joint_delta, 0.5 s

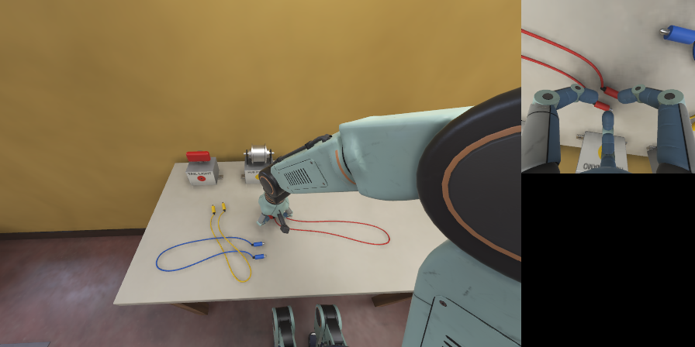R joints -23 9 121 -16 31 -40, 390 154 28, 18 1 -98, 25 97 5, 31, tips 0 -24 133, 21 12 132, -20 12 132. Torso joints 132. Base. Head -2 46. Camera 67 207 582, 69 -3 -72, -4 -100 0

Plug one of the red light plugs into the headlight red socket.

R504512511487473506501t500500500i501500500m499500500 B500500500 E500499
